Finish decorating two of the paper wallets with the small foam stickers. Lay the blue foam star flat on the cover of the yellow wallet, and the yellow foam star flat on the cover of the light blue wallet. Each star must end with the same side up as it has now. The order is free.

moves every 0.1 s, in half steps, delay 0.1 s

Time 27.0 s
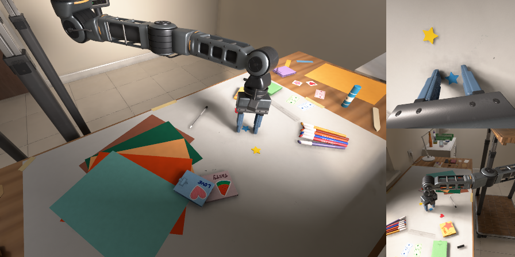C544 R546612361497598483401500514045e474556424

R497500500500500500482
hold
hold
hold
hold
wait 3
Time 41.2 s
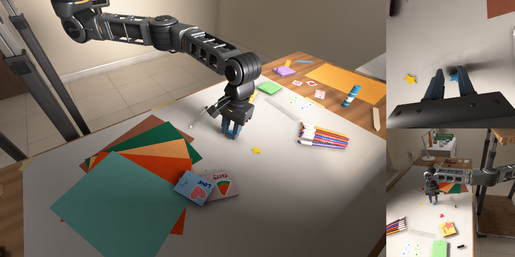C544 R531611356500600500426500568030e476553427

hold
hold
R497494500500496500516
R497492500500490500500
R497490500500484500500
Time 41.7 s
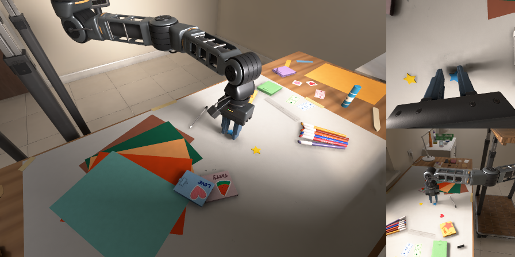C544 R531610356499600500424500565030e476553427

R499490501500478500500
R499490501500472500500
R499490501501468499500
R499492504501466499500
R499492504500464500500
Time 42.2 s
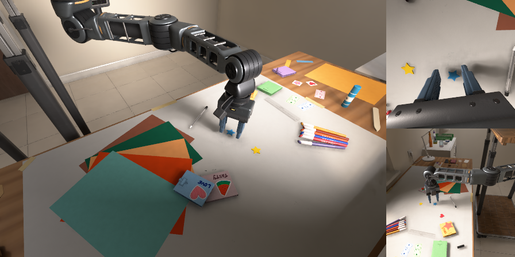C544 R531609356500600500409500542046e476552427

R499492504500464500500
R499494504500464500500
R499494504500462500500
R500494506499462499500
R500494506500464497500
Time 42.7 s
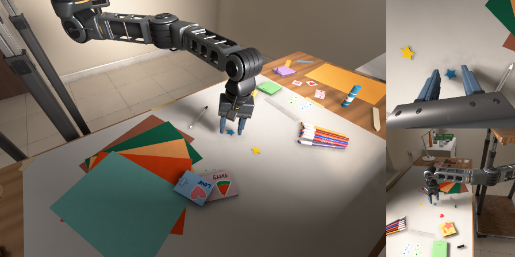C544 R531608357500600500400500508046e476552429

R500494506501464499500
R497494503500464500500
R499494504500464500500
R499494504500464500500
R499496504500464500500
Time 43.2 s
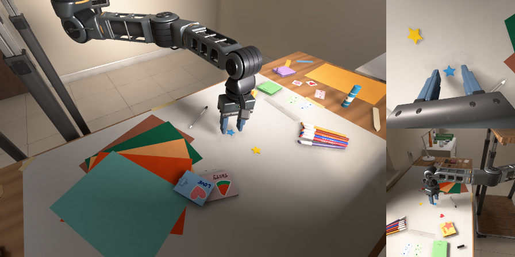C544 R532608358500600500404500473046e477551430

R497496506500464500500
R497494506500464500500
R500494506500464500500
R500496506501466499500
R499496504501472499500
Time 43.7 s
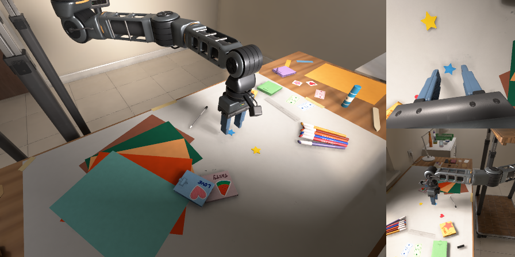C544 R532608360500600500418500442046e477551431

R497494503500476500500
R499494501500482500500
R499496501500488500500
hold
R499496501500498500500
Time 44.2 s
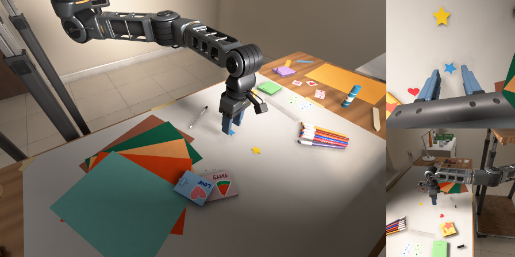C544 R532608360500600500428500431046e478551432

hold
hold
R500506500500500500492
R500514500
R499516499
R499512499
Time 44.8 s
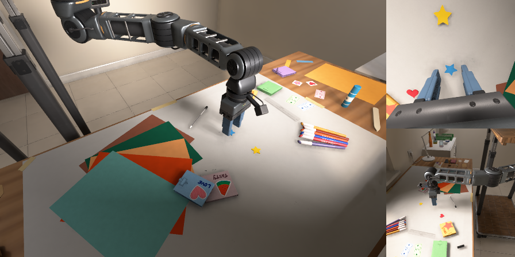C544 R533610360499600500428500430041e477553431

R497508500
R499506501
hold
R497500500
R497498500
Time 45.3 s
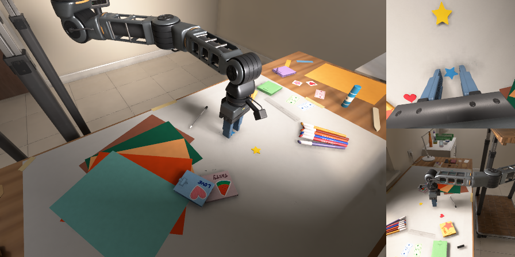C544 R533613360500600500428500430038e477554431

hold
hold
hold
R497496500500500500493
hold
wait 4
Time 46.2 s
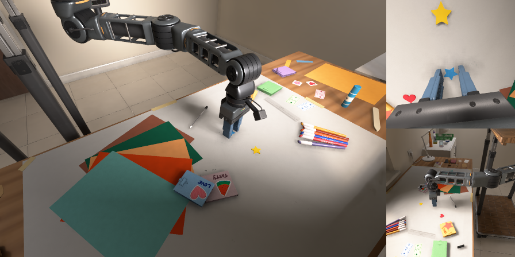C544 R533613360500600500428500430032e477554431

hold
hold
hold
R499494501
hold
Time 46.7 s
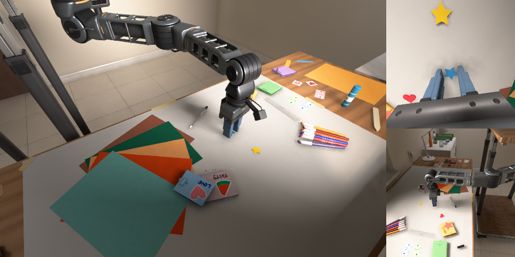C544 R533613360500600500428500430032e477554431

R497492500
hold
hold
hold
hold
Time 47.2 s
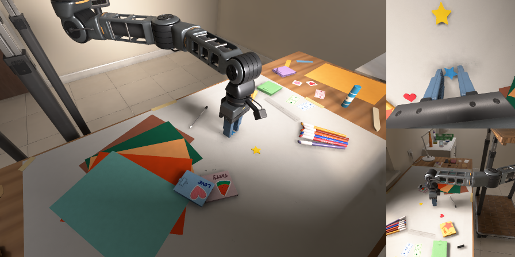C544 R533612360500600500428500430031e477553431

hold
R500492500500488500515
R500490500500476500500
R501490499500470500500
R503492500501466499500
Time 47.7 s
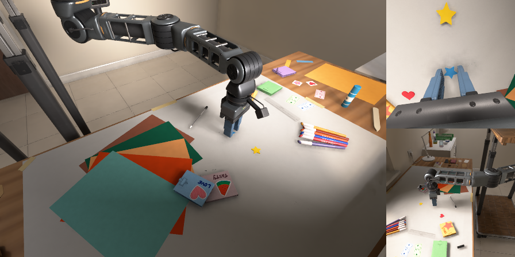C544 R533612360499600500437500422034e477553430

R504494498501464499500
R506496500499462499500
R506496500499462499500
R506496500501462499500
R504498498501464499500
